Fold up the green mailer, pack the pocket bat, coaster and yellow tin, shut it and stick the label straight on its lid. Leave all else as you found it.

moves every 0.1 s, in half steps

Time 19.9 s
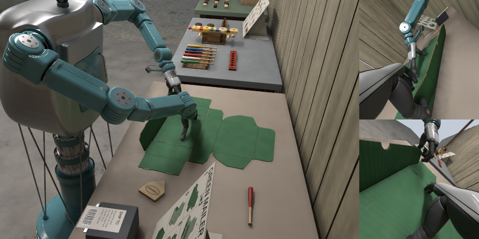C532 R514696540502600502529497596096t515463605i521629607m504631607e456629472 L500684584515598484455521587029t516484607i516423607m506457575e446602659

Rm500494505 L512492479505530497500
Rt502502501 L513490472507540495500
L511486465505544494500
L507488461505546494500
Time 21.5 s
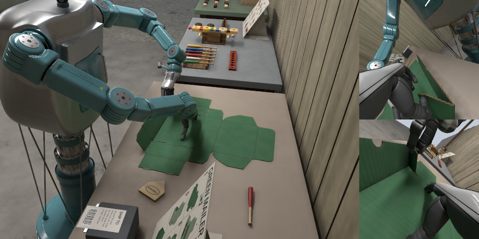C532 R514696540502600502529497596096t515463605i521629607m504631608e456629472 L493675564506599484527514595027t517482606i516423607m506457574e462611648

L540448555502490501500
L568480549502482501500
L590506542502474501500
L600518537502472501500e517506486
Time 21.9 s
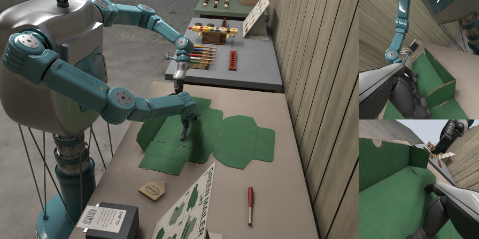C532 R514696540502600502529497596096t515463605i521629607m504631608e456629472 L507670574507599486513513598028t517483607i516423607m506457574e460607651

Rt501503502 L600524534502470501500e525508479
L601524532502472501500
L599530528501474498500
L597538521501478498500
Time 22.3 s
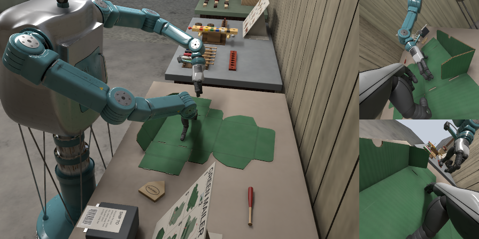C532 R514696540502600502529497596096t515463605i521629607m504631608e456629472 L527676580509599488494513599028t517483607i516423607m506457574e466610645

Rm500491506 L592550509503486500500
L588560495
L574560489501498498500
L559550489
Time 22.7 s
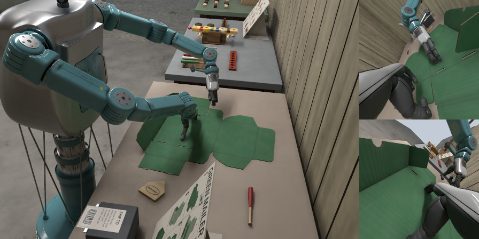C532 R514696540502600502529497596096t515463605i521629607m504631608e456629472 L544687580510599489490512599028t516483607i516423607m506457574e475618630

L540536492
Rt500503502 L525522495
L514512499
L507506501500500500500
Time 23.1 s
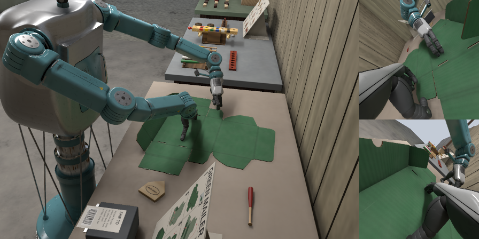C532 R514696540502600502529497596096t515463605i521629607m504631608e456629472 L548690579510599489490512599028t516483607i516423607m506457574e479621620

hold
L503504500
hold
Rm500491506
Rt501503502
L503516500
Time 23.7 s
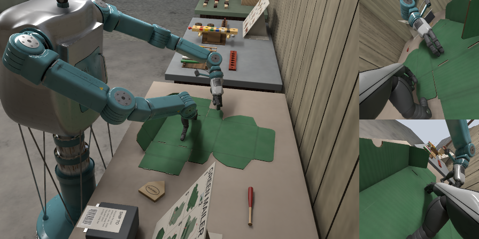C532 R514696540502600502529497596096t515463605i521629607m504631608e456629472 L548690579510599489490512599028t516483607i516423607m506457574e480621620

Rm500490506 L503536497
L501536490
L500518487
L500506487
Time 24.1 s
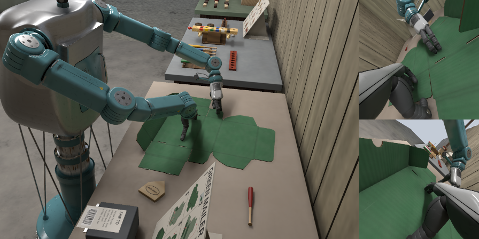C532 R514696540502600502529497596096t515463605i521629607m504631608e456629472 L548695577510599489490512599029t516484607i516423607m506457574e480623616

L499504483
L498500480t500499500
R493538489 L497494482499498502500
Rm501491507 L500484484497496503500t502497499e499488517
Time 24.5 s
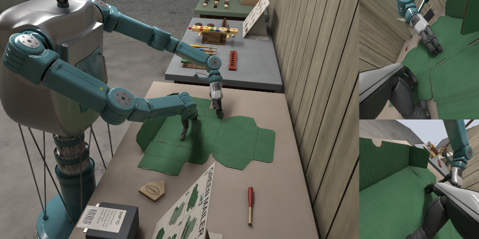C532 R514696539502600502530497595096t516462604i521629607m504630608e456629471 L547694576510599490489512599031t513486608i516423607m506457574e479623618

L500478484496496502500e500484518
L500470482495496503500t503496498
Rt499504503 L498466477495494503500t504496497
L497464469495492503500t504495497
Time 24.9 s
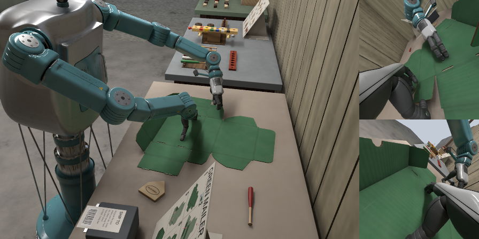C532 R514696539503600503530497595096t516462604i521629607m504630608e456629471 L547687574510599488484514598030t514485607i516423607m506457574e479619622

Rt498504503 L494464461493492505500t505495497
L491468451493492505500
L488476446493490505500
Rt498504503 L488488440492490504500t504498499
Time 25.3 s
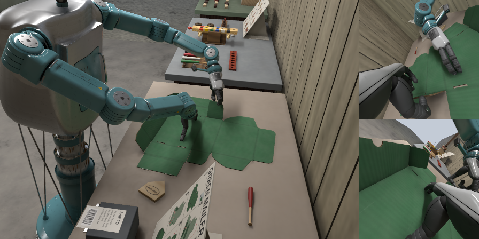C532 R514696539503600503530497595096t516462604i521629607m504630608e455629471 L545677566509598485478517596025t517479605i516423607m506457574e478616627

Rt498504503 L487498437492490504500t503500499
Rt498504503 L487510437492490504500t501502500
L488520440492488504500t500504501e503506490
Rt497504503 L488530446495490503500t498505501
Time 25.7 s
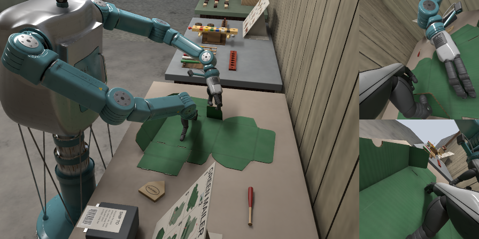C532 R514696539502600503530497595096t516462604i521629607m504630608e455629471 L542678553508598481470521593025t519480605i516423607m506457574e479616626

L491530451494494500500t498505501
L492534457496498502500t498504501
Rt497505503 L494540466
L496542473t499502500
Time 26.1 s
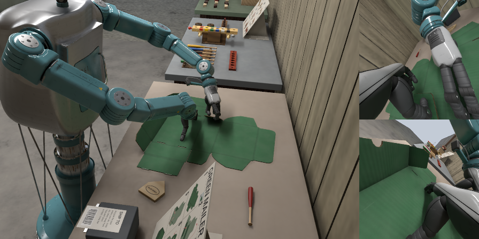C532 R514696539502600503530497595096t515462604i521629607m504630608e455629471 L540685545507598479468522592029t517484607i516423607m506457574e480620621

L497540482t499501500
L501532490
Rm501491506 L502526494
L504494498
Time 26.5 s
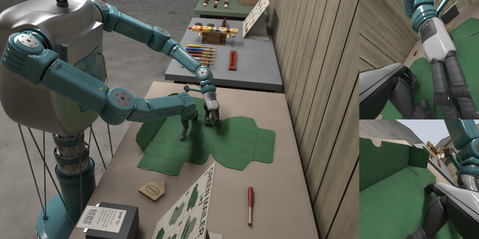C532 R514696539502600503531497595096t515462604i521629607m504630608e455629471 L539690542507597479468522592030t516484607i516423607m506457574e479624617

L504456501t499500499
L510428519e508450538
L515422547t500499499
L516436574502504501500
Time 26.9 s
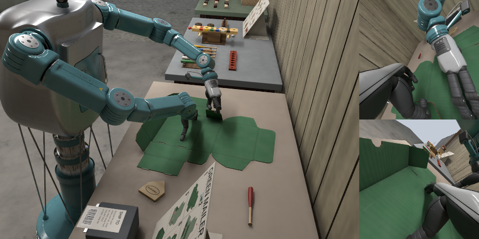C532 R514696539502600503531497595096t515463604i521629607m504630608e456629471 L541675549508598479469522592029t515483607i516423607m506457574e480615624

L512458591502510501500t501500500
L503486599506518502500
L494510604509526502500
Rt497505504 L488522605509530502500
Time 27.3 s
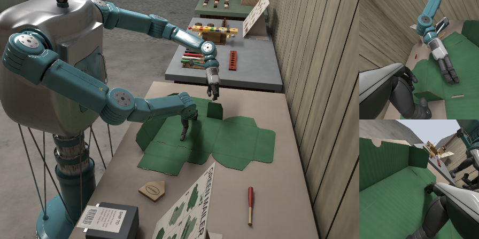C532 R514696539502600503531497595096t515463604i521629607m504630608e456629471 L540673570504598483482518597029t516483607i516423607m506457574e476613632

L487526606507530504500e493496512
L484528604507528504500
L480534601507526501500
L470546595506522502500
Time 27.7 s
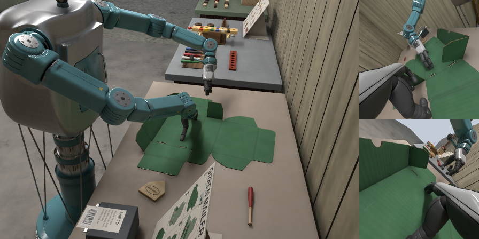C532 R514696539502600503531497595096t515463604i521629607m504631608e456629471 L535678591501599487502513599029t516483607i516423607m506457574e474613635

L464554587503516503500
Rt497506504 L465554573502512501500
L472546558502508501500
L482534540502506501500
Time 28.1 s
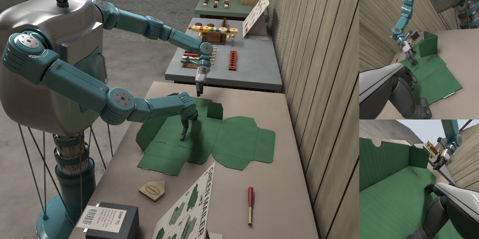C532 R514696539502600503531497595096t515463604i521629607m504630608e456629471 L528688605499599488509512599029t516483607i516423607m506457574e470616637

L489522522
L498512509
L502506504500500500500
hold
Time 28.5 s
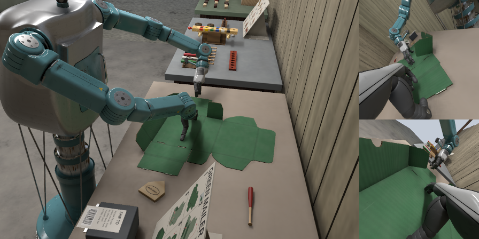C532 R514696539502600503531497595096t515463604i521629607m504631608e456629471 L526690607499599488510512599029t516483607i516423607m506457574e470617637

hold
hold
L506524492500502500500
L509542484
L505536481502502501500
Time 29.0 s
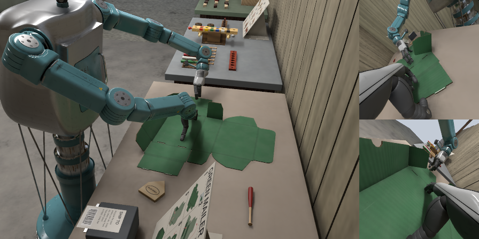C532 R514696539502600503531497595096t515463604i521629607m504630608e456629471 L527694606499599488511512599029t516483607i516423607m506457574e471620634

L503516484
L500506487
L499504486t500499500
L499498486
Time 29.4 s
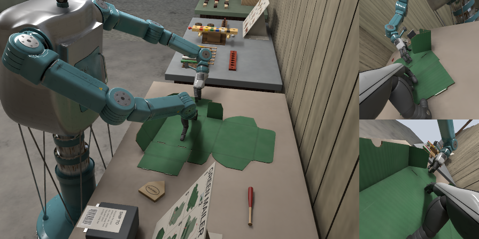C532 R514696539502600503531497595096t515463604i521629607m504630608e456629471 L526695604499599489511511599030t516485607i516423607m506457574e471620634

Rt498506505 L500490487e499488510
L500482487t501496498
R492536494 L502476486
L500472482t500495497
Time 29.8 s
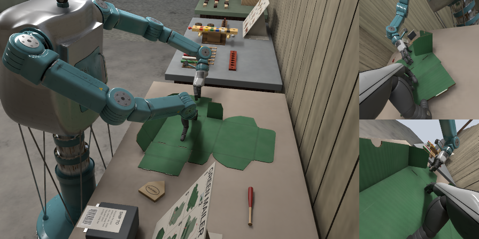C532 R514696539502600502530497595096t514463605i521629607m504630608e456629471 L526691603499599489512511599031t516486608i516423607m506457574e470617637

L500468479t500494497
L498466472
Rt499506505 L496468468t500494497
Rt500506505 L493470458t500494497
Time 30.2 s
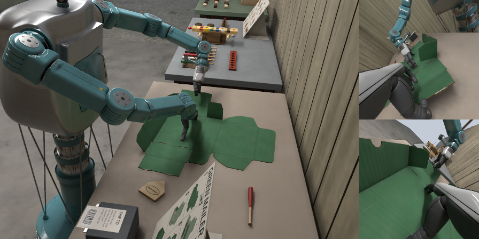C532 R514696539503600502530497595096t514463605i521629607m504630608e456629471 L525684601499599490511510599029t516484607i516423607m506457574e468614641

L492474454
L490480447496502502500
Rt501506505 L490488450t499497498
L494498466t498499499
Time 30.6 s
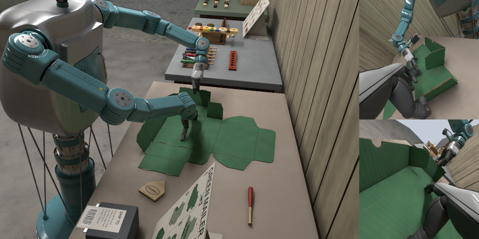C532 R514696539502600502530497595096t514463605i521629607m504631608e456629471 L523678592499599489512511599024t517479605i516423607m506457574e467612643

L500502487t498501500
Lt498502500
Lt499503501
Rt501507505 Lt499503501
